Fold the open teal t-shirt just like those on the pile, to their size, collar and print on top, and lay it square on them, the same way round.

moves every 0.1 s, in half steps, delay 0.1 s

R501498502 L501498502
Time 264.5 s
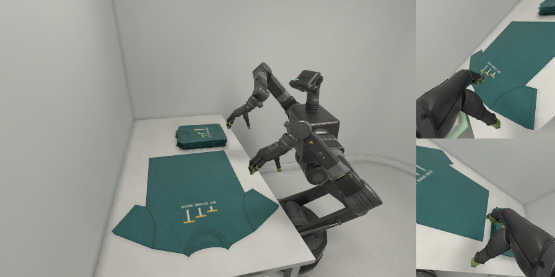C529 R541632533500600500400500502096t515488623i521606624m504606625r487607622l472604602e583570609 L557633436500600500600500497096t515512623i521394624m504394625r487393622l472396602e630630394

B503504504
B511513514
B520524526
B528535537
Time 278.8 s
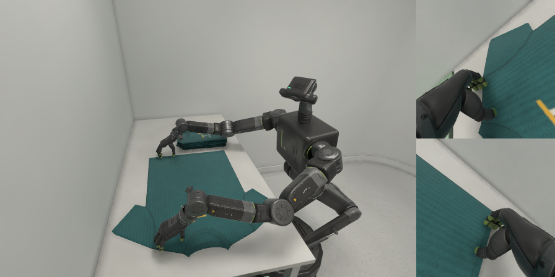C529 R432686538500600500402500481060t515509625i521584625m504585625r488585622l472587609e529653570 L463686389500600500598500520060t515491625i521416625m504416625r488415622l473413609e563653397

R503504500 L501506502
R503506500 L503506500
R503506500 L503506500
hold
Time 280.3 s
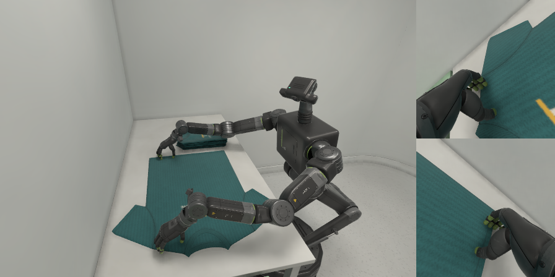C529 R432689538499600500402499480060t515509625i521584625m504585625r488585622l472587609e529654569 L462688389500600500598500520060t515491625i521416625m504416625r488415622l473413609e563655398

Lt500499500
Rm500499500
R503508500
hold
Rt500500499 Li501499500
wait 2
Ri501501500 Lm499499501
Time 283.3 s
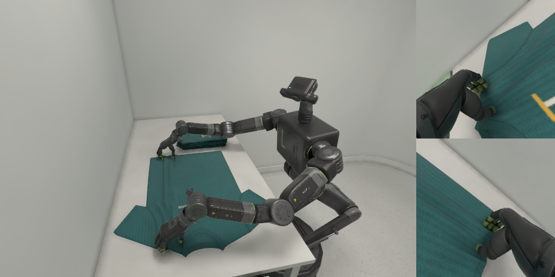C529 R432689538499600499402499480050t515514624i521579625m504579625r488579622l472581609e529654569 L462688389499600500598501520050t515487624i521422625m504422625r488422622l472419609e563655398

Rt501518498i500491500m500496500 Lt501482498i500509499m500505499
Rt502527494i500487498m500494499 Lt502474495i500513498m500507499
Rt502523494i500487498m500493499r500496500l500497500 Lt502477495i500513498m500507499r500503500l500503500
Rt501510497m500494499r500494500l500495500 Lt501489498i500508499m500506500r500505500l500505500
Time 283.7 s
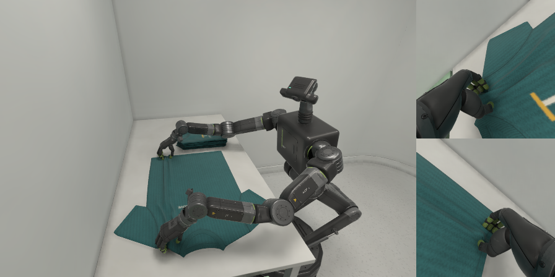C529 R432689538499600499402499480028t516530622i521571625m504575625r488574622l472576609e529654569 L462689389500600500598500520028t516471622i521429624m504426624r488427622l472425609e563655398

Rt500500501i500497500m500496500r500494500l500494500 L506506500t500499500r500505500l500506500
Rt499494503i500501501m500499501r500498500l500497500 Lt499506502i500499501m500500501r500502500l500502500
R505506503t499487504i500505501m500502501r500502500l500502500 L504506499t499513503i500495501m500497501r500498500l500497500
Rt499484503i500507501m500503501r500505500l500505500 Lt499516503i500492501m500496501r500495500l500495500
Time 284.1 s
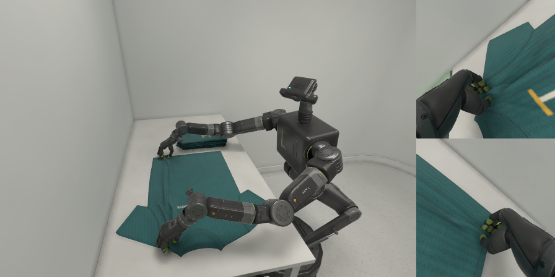C529 R432689538499600499402499480014t516538621i521565624m504569624r488568622l472570609e529654569 L462689389499600500598501520014t517462621i521436624m504432624r488432622l472431609e563655398

Rt499485502i500507501m500503501 Lt499514503i500492502
Rt499488502i500506501m500503501 Lt499511502i500493501m500496501
Rt499495502i500502501m500500501r500499500l500499500 Lt499505501i500498501m500500501r500501500l500501500
Rt500504500i500499500r500494500l500494500
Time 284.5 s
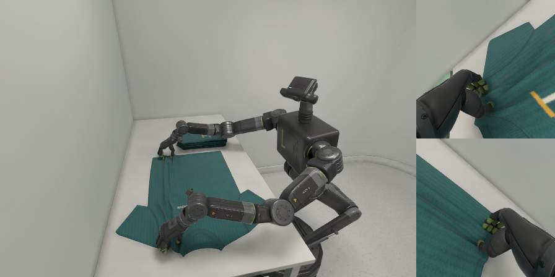C529 R432689538499600499402499480033t515524624i521571625m504571625r488573622l472575609e529654569 L462688389499600500598501520033t515476624i521429625m504428625r488427622l472426609e563654398

Rt501511498i500495499m500498499 Lt500497500i500501500m500501500r500505500l500505500
Rt501516496i500492498m500497499 Lt500491499i500504500
Rt501515496m500497499 Lt501485497i500507499m500502499
Rt501514496i500492499m500496500r500499500l501499500 Lt502478493i500511497m500505498r500502500
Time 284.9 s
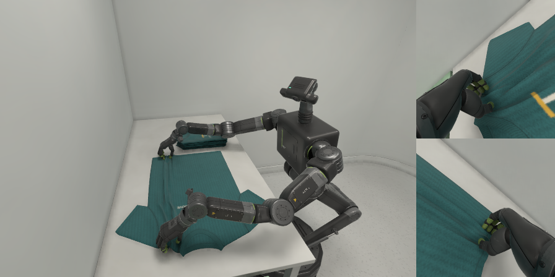C529 R432689538499600499402499480021t516533622i521568624m504570624r488567622l472569609e529654569 L462688389499600500598501520030t515474624i521429625m504429625r488432622l472430609e563654398

Rt501512496i500492499m500495500r500498500l501498500 Lt502478492i500513496m500508498r500503500l501502500
Rt501510497i500492499m500495500r500497500l500497500 Lt501485495r500503500l501503500
Rt501509497i499492498m500495499r500496500l500496500 Lt501490496i500508498m500505499r500503500l500503500
R504508502t500508497r500496500l500496500 Li499509498r500503500l500503500
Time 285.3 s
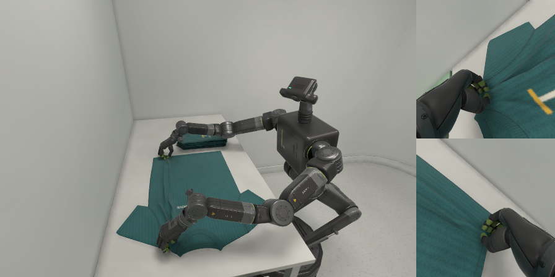C529 R432689538499600499402499480005t517543620i521562624m504564624r488565622l473567609e529654569 L462689389499600500598501520002t517454618i521439623m504436623r488435622l473432609e563655398

Ri499491498m500496500r500497500l500496500 Lt501489495i499511497m500505499r500503500l500503500
Rr500498500 Lm500504500r500503500l500503500
Rt501512495i500489497m500496499r500498500 L504508499t502484493i500514496m500505500
Rt502518492i500486496m500494498l500499500 Lt503482491i500515495m500506499r500502500l500502500
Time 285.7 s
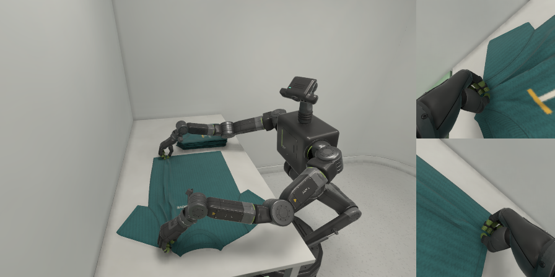C529 R432689538499600499402499480004t516543620i520561624m504562624r488561622l472562609e529654569 L462689389499600500598501520000t516454619i520439624m504439623r488439622l472437609e563655398

Rt503523489i500484494m500493497r500498500l500499500 Lt503479489i499517494m500507498r500502500l500502500
R503510503t503526486i499481493m501492497l500498500 Lt503478488i499519493m501507497r500502500l500503500
Rt503526485m501491497r500498500 L503508500t503477487m501507497r500502500
Rt504527485i499480492l500498500 Lt503476486i500521492m501508497r500502500l500502500
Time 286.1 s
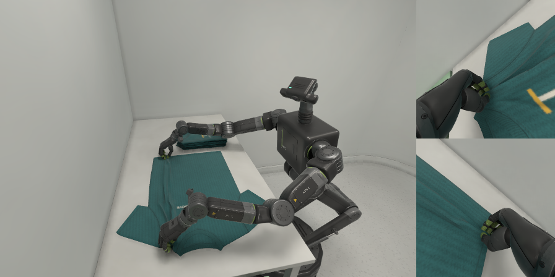C529 R432689538499600499402499480002t516544621i521561625m504561624r488559622l472560609e529654569 L462689389499600500598501520000t517453620i521439624m504440624r488441622l472440609e563655398

R503510503t504528484i499479491m500490496r500498500 Lt503475486
R503508503l500498500 Lr500501500l500501500
Ri499478491m500490496 Lt502475485i496522492m500508497r500502500l500502500
Rt504528483r500499500 Lt502475485m500509497
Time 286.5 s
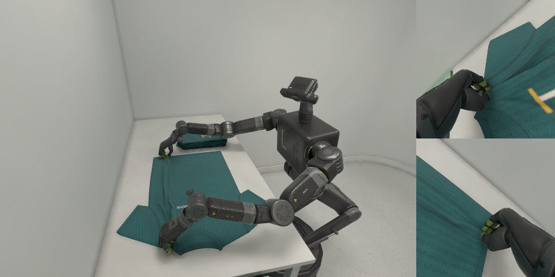C529 R432689538499600499402499480001t515545621i518562625m504560624r488557622l472558609e529654569 L462689389499600500598501520000t518452620i524439625m505442624r488443622l472441609e563655398

L503508500t502474485i497523491
Lt504473484i499524490r500502500l500502500
Rm501490496 L503508500m501509496
Rt505529483 Lr500502500
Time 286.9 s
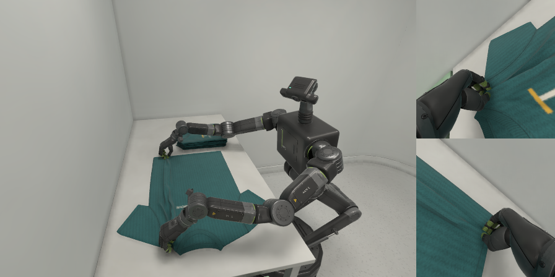C529 R432689538499600499402499480001t515545621i517562625m504560624r488556622l472558609e529654569 L462688389499600500598501520000t517451620i525440626m504443624r488445622l472444609e563655398

Ri503477491r500499500 Li496524490
Lm500509496
Rl500499500 Lt504473484
Rm500489495r500499500 Ll500501500
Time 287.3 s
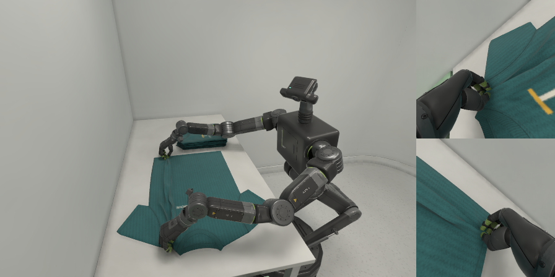C529 R432689538499600499402499480000t517545621i525560625m505560625r488555622l472558609e529654569 L462688389499600500598501520000t518451620i526440626m504444624r488447622l472444609e563655398

Rt504529483 Li494524490m501509496r500501500
Rl501499500 Lt503472483m501509496l501501500
Rr500499500 Li496526489l501501500
hold
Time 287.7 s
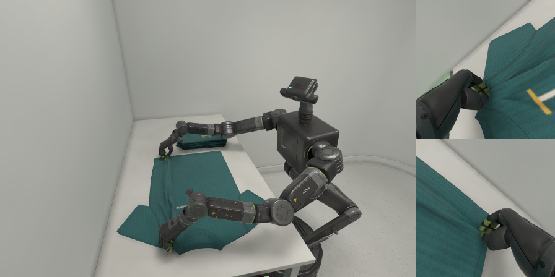C529 R432689538499600499402499480000t516546621i526558625m504559625r488555622l472556609e529654569 L462688389499600500598501520000t516450620i519438626m503445624r488448622l472445609e563655398

Lt505473483l500501500
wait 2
R504502502 L505502496
R503492503 L505494496
R503478503 L505480496499500498500
R503464503501500502500m501488495 L503464497498500501500
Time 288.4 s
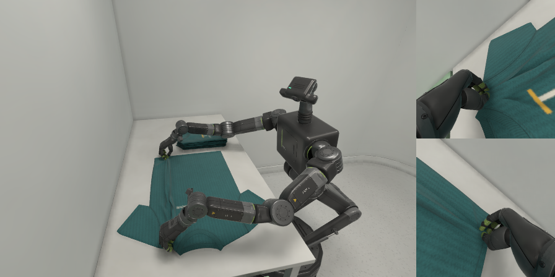C529 R432688538500600500402500480000t515546621i526558625m504560625r488554622l473556609e529654569 L462688389500600500598500520000t516451620i519438626m503445624r488448622l473447609e563654398

R505450503500500503500 L504450499498500504500r500501500
R505446503500500506500 L504448499498500507500
R503446503498500507500 L502448499498500507500
R500448500498500507500 L502450499499500508500
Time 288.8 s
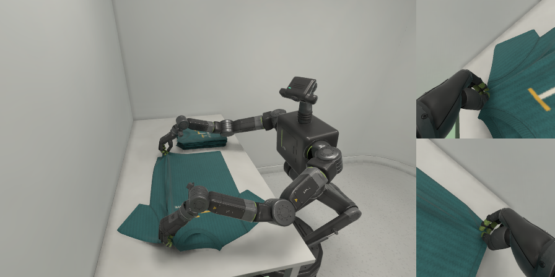C529 R432679538497600500402497480000t515547621i526558624m505560625r488554622l473556609e528652571 L463679389497600499598503520000t516451620i519438626m503445624r488449622l473447609e564652396

R500448500498500510500 L502448499498500510500
R502450499498500513500 L503450497498500513500
R504448499497500515500 L503448497496500514500
R503450497497500515500r500499500 L503450497497500515500
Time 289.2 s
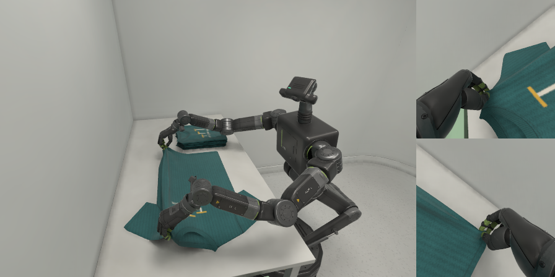C529 R431669538490599498402489481000t515547621i526558625m505560625r488554622l473556609e528650573 L462669388489599497597511520000t516450620i519438626m503445624r488449622l473447609e564651394

R503454497497500515500 L503454497497500515500
R500458497496500514500t505528483 L500458497497500515500
R502466499498500513500 L502468499498500513500
R502476499498500510500 L502476499498500510500
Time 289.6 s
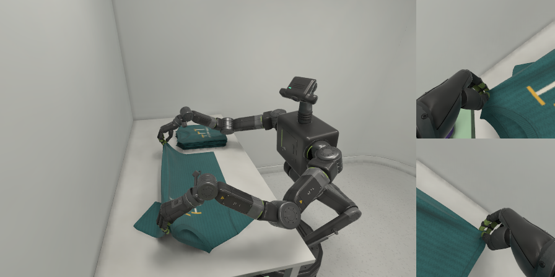C529 R431660538480598496404479481000t515547621i526558625m505560625r488553622l473556609e529650575 L462660387479598495596521519000t516450620i519438627m503445624r488449622l473447609e566651392

R503488500 L503486500
R503494500i493480492l500499500 L503492500
hold
Ri497478490
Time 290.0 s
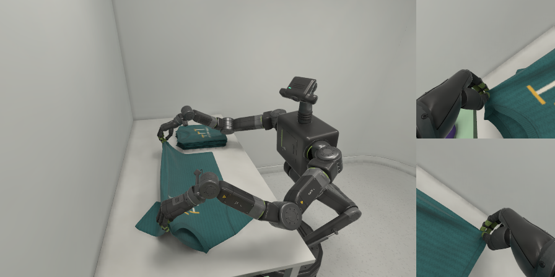C529 R431658537476597495405476481000t513547620i519560625m504560625r488553622l473555609e529650576 L462658387476597495595524519000t516450620i519438627m503445624r488449622l473447609e567651391

Rt507528483
hold
Rm501487494
hold
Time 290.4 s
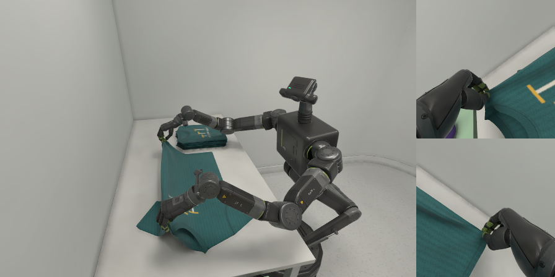C529 R431658537476597495405476481000t512547620i518560626m503560625r488553622l473555609e529650576 L462658387476597495595524519000t516450620i519438627m503445624r488449622l473447609e567651391

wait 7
L503496500
R503488500 L503488500
R503474500500500503500e503480492 L503474500500500503500e499480508
R504460502e507464486 L503460500e502464514
R504450502e510450484 L504450502e501450520
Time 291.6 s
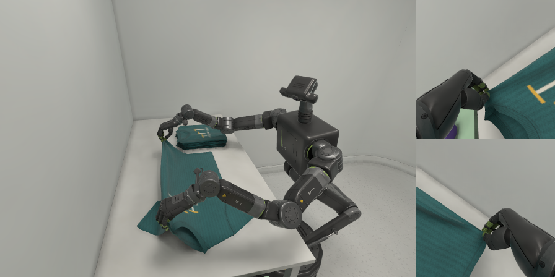C529 R431655537476597495405475481000t512547620i517560626m502560625r488553622l473555609e529649576 L461655387475597495595525519000t516450620i519438627m503445624r488449622l473447609e567650391

R504448502e507446481 L506448500e498446523
R503438500e505440478 L503440500e495440522
R501444502e507442481 L502444499e499442520
R502452499e507446483 L501452502e502444517
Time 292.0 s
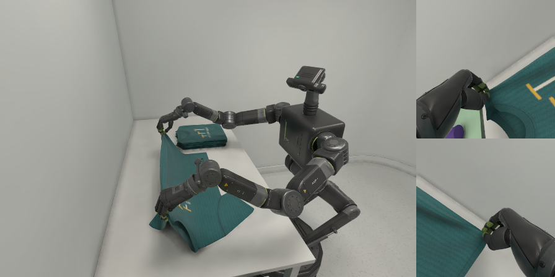C529 R431644537475597495405475481000t512547620i517560626m502560625r488553622l473555609e531639573 L462644387475597495595525519000t516450620i519438627m503445624r488449622l473447609e568639395

R501456502e508448485 L501456502e502448514
R501456502e507450486 L503456500e502450514
R503456500e507448486 L503454500e500450516
R503456500e507448486 L503456500e500448516
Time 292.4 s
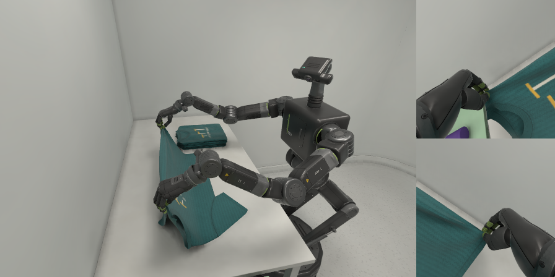C529 R431635537475597495405475481000t512547620i517560626m502560625r488553622l473555609e533628570 L462635387475597495595525519000t516450620i519438627m503445624r488449622l473447609e568628398

R501452502e505444488 L501452502e499444514
R501454502e505446488 L503456500e500446513
R503456500e505448488 L503456500e500446513
R503454500e505446488 L502454499e499444514
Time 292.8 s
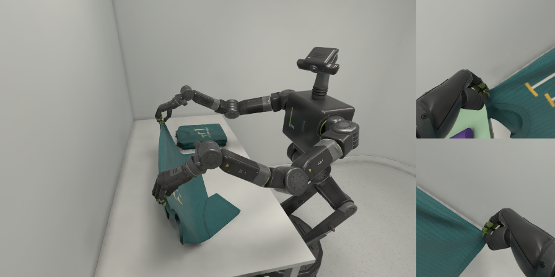C529 R431627537475597495405475481000t512547620i517560626m502560625r488553622l473555609e534618568 L462626387475597495595525519000t516450620i519438627m503445624r488449622l473447609e568618400

R503452500e504444489 L503450500e498442513
R501450502e502442487 L503450500e498444513
R503450500e502444487 L501450502e496444511
R503450500e501444489 L501450502e496444511
